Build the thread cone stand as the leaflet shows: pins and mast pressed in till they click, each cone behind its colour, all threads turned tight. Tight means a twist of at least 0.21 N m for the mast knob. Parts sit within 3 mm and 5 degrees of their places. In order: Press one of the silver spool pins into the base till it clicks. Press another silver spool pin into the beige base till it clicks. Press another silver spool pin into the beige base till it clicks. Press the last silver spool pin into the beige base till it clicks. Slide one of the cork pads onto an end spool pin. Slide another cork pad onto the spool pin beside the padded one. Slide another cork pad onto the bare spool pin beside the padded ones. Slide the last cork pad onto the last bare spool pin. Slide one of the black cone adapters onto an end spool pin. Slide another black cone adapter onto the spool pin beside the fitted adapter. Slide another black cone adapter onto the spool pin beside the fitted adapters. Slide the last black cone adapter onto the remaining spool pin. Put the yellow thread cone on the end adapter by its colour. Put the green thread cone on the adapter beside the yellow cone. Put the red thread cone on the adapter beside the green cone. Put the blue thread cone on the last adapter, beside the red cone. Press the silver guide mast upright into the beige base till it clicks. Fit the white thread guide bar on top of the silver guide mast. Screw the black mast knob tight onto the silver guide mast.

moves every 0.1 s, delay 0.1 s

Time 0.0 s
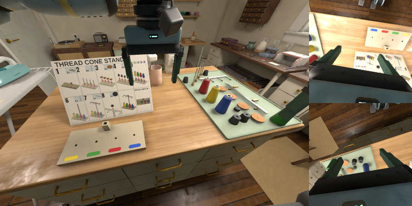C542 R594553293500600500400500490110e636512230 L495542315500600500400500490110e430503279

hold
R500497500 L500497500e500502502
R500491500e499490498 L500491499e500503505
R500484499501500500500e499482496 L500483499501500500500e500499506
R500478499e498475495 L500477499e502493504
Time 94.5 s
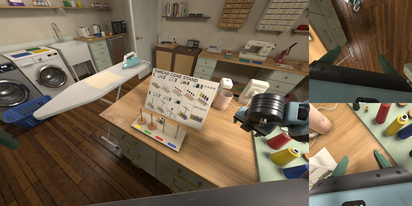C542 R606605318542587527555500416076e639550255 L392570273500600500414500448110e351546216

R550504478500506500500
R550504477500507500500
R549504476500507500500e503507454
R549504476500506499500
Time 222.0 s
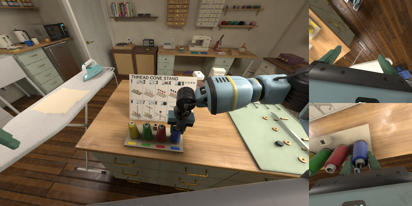C542 R525620324497600498599503487042e596540302 L392570273500600500414500448110e352546216

hold
hold
hold
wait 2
R500490500
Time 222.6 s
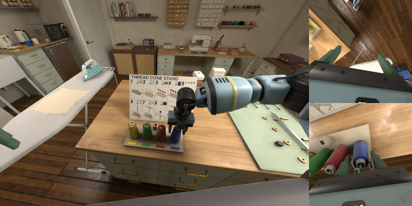C542 R525620324497600498599503487060e596541302 L392570273500600500414500448110e352546216

R500478500
R500466501
R500461501
R500466500
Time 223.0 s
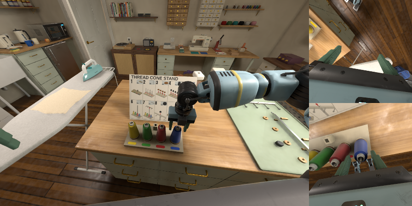C542 R525611324497600498599503487060e597537301 L392570273500600500414500448110e352546216

R501476500e499486497
R500488501
hold
R500500500
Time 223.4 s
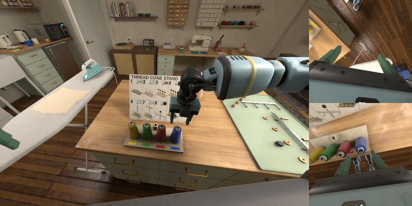C542 R526600324496600498599503487060e598531299 L392570273500600500414500448110e352546216

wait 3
R500500500 B500499501
B498497503
B496494507
B495491510
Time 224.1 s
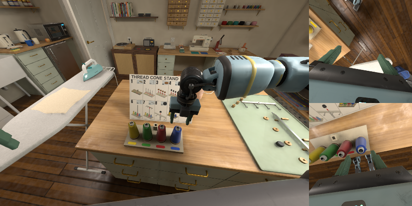C542 R526600324497600498599503487060e599531299 L392570273500600500414500448110e352546215

B493489514
B492486517
B490483521
B488480524
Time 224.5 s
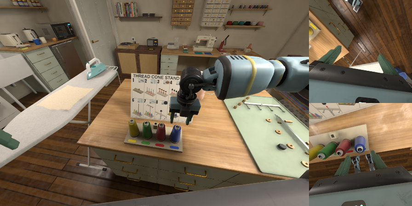C542 R526600324497600498599503487060e598531299 L392570273500600500414500448110e352546216

B487477526
B486475529
B485473532
B483471535
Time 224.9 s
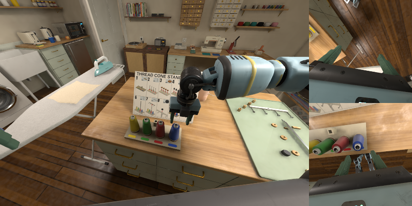C542 R526600324497600498599503487060e598531300 L392570273500600500414500448110e352546216

B482469537
B482467539
B481465541
B480464543
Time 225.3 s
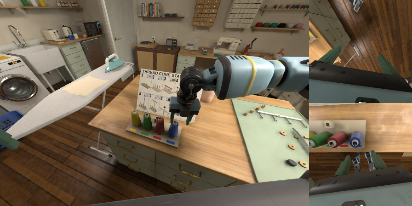C542 R526600324497600498599503487060e598531300 L392570273500600500414500448110e352546216

B479463544
B479462545
B478461546
B478461547
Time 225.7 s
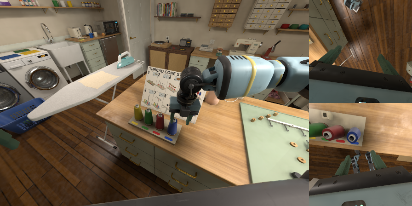C542 R526600324497600498599503487060e598531300 L392570273500600500414500448110e352546216

B478460547
B478460547
B478460547
B478461547
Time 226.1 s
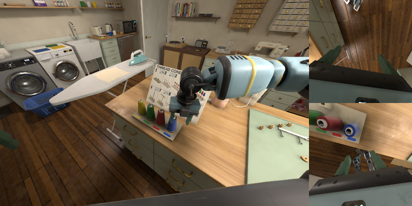C542 R526600324497600498599503487060e598531300 L392570273500600500414500448110e352546216

B478461546
B479462545
B480463544
B480464543
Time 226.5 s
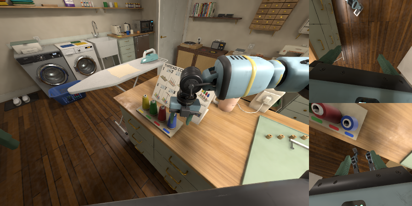C542 R526600324497600498599503487060e598531300 L392570273500600500414500448110e352546216

B481466541
B482468538
B482469536
B483471534
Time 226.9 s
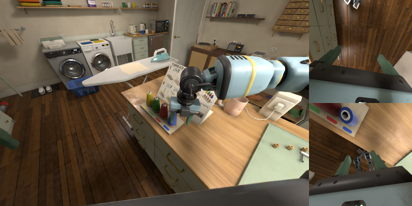C542 R525600324496600498599503487060e598531300 L392570273500600500414500448110e351546216

B485474532
B487476529
B488478526
B489481523
